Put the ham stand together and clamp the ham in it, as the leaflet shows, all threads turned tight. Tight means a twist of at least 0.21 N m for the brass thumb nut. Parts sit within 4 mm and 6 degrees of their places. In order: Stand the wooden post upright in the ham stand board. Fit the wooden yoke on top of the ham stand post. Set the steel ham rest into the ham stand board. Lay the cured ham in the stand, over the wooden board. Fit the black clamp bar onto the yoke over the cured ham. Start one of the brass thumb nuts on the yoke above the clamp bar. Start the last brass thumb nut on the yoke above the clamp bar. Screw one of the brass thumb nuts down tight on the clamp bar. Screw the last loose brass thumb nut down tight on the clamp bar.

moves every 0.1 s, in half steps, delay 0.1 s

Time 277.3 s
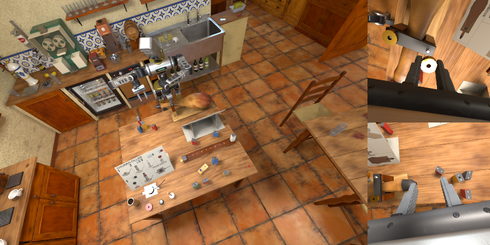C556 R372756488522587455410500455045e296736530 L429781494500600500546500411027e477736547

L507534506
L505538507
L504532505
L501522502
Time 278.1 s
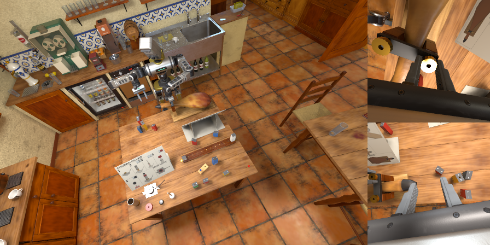C556 R372756488522587456410500455045e296736530 L430790496500600500541500409027e480741547

L500506500500602500500
L500506500500614500500
L500506500500616500500
L500506500500616500500
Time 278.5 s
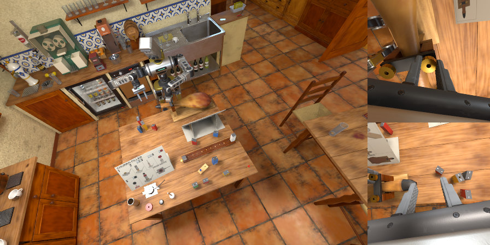C556 R372756488522587456410500455045e296736530 L430790496500600500474500403027e480741547

L500506500500616500500
L500506500500616500500
L500506500500616500500
L500506500500616500500
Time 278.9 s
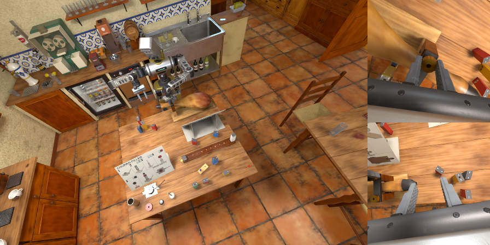C556 R372756488522587456410500455045e296736530 L430790496500600500407500464027e479743547

L500506500500616500500
L500506500500616500500
L500506500501614502500
L500506500501614502500
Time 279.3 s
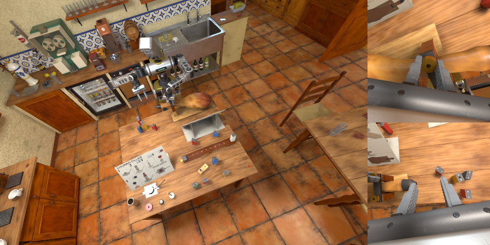C556 R372756488522587456410500455045e296736530 L430790496500600501411500545027e479743547

L500506500498616501500
L500506500500616500500
L500506500501616502500
L500506500500616500500
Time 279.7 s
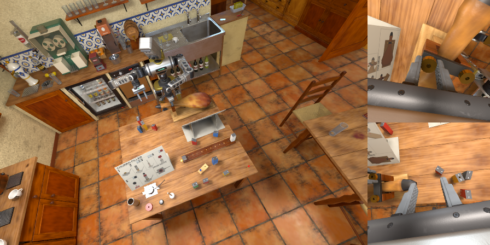C556 R372756488522587456410500455045e296736530 L430790496500600500473500596027e480744547

L500506500500616500500
L500506500500616500500
L500506500500616500500
L500506500500616500500
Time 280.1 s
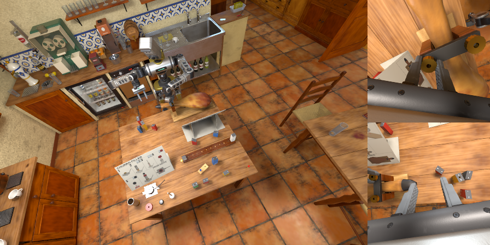C556 R372756488522587456410500455045e296736530 L430790496500600500554500584027e480745547

L500506500500616500500
L500506500500616500500
L500506500500616500500
L500506500500616500500
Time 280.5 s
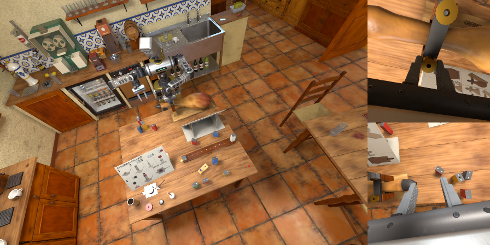C556 R372756488522587456410500455045e296736530 L430790496500600500599500516027e480745547

L500506500500590500500
L500506500500546500500
hold
hold
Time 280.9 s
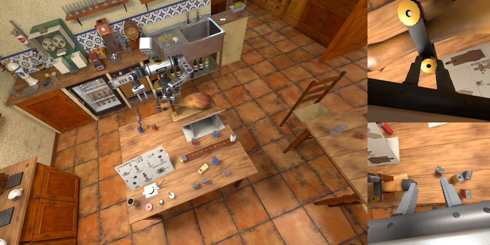C556 R372756488522587456410500455045e296736530 L430790496500600500597500476027e480745547

L500506500500502500511
hold
hold
hold
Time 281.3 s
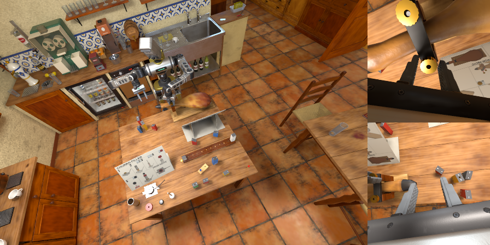C556 R372756488522587456410500455045e296737530 L430791496500600500597500475038e480746547

L500500500500492500500
L500498500500456500500
L500498500500418500500
L500498500500398500500
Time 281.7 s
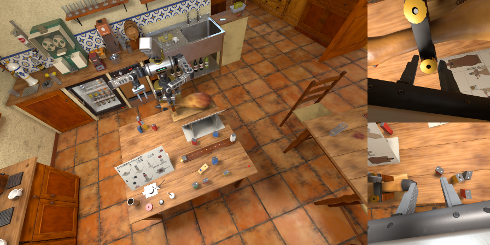C556 R372756488522587456410500455045e296736530 L430791496500600500600500506038e480745547

L500498500500392500500
L500498500500392500500
L500498500500394500500
L500498500500394500500
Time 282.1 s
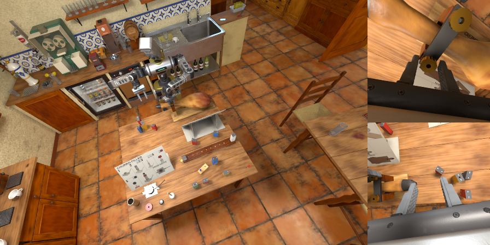C556 R372756488522587456410500455045e296736530 L430790496500600500567500574038e480745547

L500498500500392500500
L500500500500392500500
L500500500500394500500
L500500500500394500500
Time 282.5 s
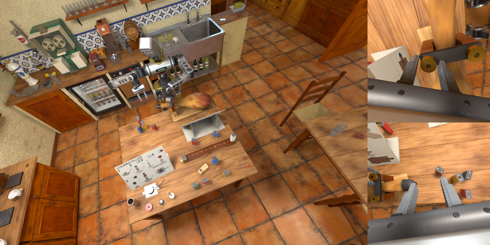C556 R372756488522587456410500455045e296736530 L430790496500600500494500600038e480744547

L500500500500392500500
L500500500500392500500
L500500500500394500500
L500500500500394500500
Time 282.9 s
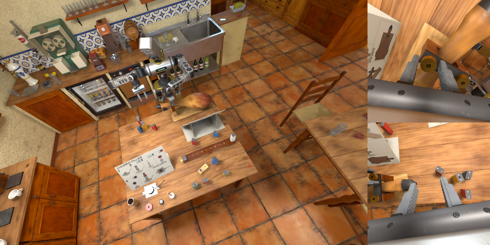C556 R372756488522587456410500455045e296736530 L430790496500600500432500573038e480744547

L500500500500394500500
L500500500500392500500
L500500500500392500500
L500500500500394500500
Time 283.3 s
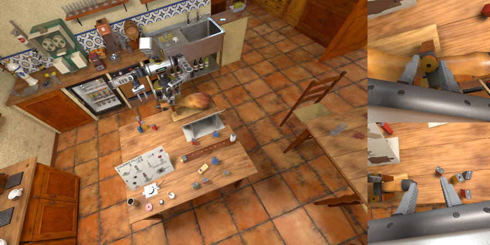C556 R372756488522587456410500455045e296736530 L430790496500600500400500494038e480743547

L500500500500394500500
L500500500500392500500
L500500500502392499500
L500500500502394499500
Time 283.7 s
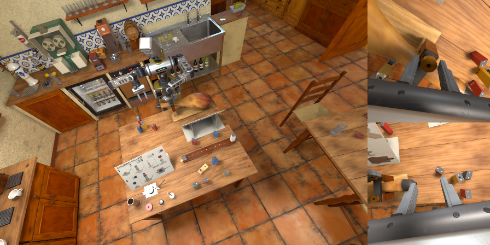C556 R372756488522587456410500455045e296736530 L430790496500600500434500425038e480742547

L500500500500394500500
L500500500500394500500
L500500500500392500500
L500500500500392500500
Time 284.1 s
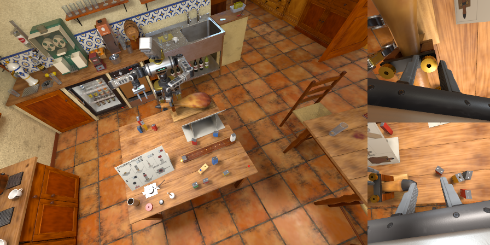C556 R372756488522587456410500455045e296736530 L430790496500600500496500400038e480742547

L500500500500400500500
L500500500500438500500
L500500500500476500500
hold
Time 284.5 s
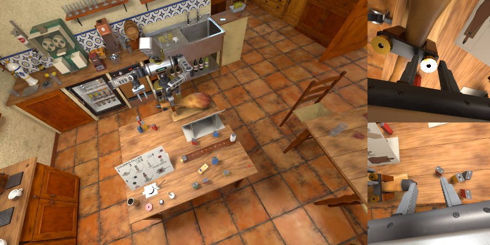C556 R372756488522587456410500455045e296736530 L430790496500600500551500414038e480741547

hold
L500500500500502500462
hold
hold
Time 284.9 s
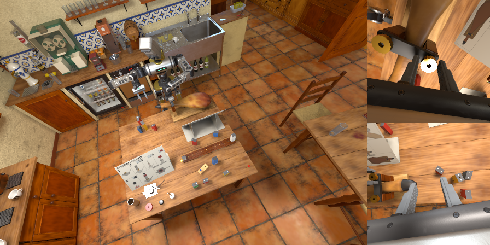C556 R372756488522587456410500455045e296736530 L430790496500600500551500414027e480741547

hold
L500500500500508500500
L500500500500546500500
L500500500500588500500
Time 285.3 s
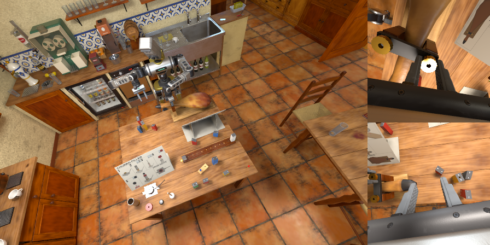C556 R372756488522587456410500455045e296736530 L430790496500600500539500408027e480741547

L500500500500610500500
L500500500500614500500
L500500500500614500500
L500500500500614500500
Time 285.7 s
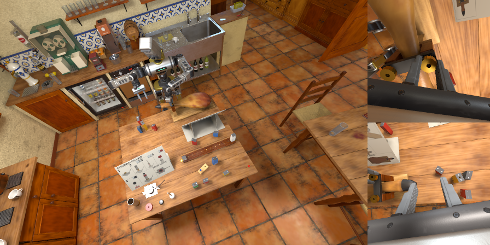C556 R372756488522587456410500455045e296736530 L430790496500600500469500405027e480742547

L500500500500614500500
L500500500500614500500
L500500500500614500500
L500500500500614500500
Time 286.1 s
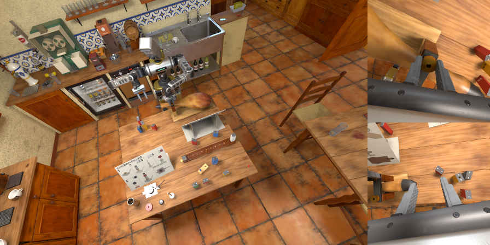C556 R372756488522587456410500455045e296736530 L430790496500600500405500469027e480743547

L500500500501614502500
L500500500501614502500
L500500500498614501500
L500500500498614501500
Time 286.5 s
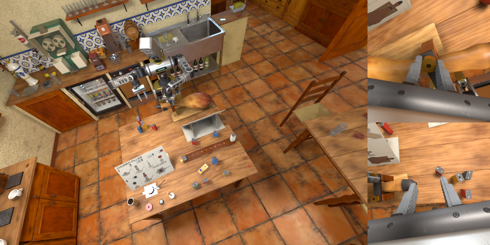C556 R372756488522587456410500455045e296736530 L430790496500600500413500550027e480744547

L500500500501614502500
L500502500500614500500
L500500500500614500500
L500500500501614502500
